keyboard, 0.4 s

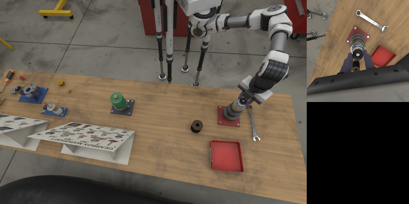R 350 690 309, 0 100 0, 59 0 -81, 31. Base. Camera 1715, -9 90 42, 99 10 0

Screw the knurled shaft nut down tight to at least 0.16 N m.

> a1 w1 e36 x30
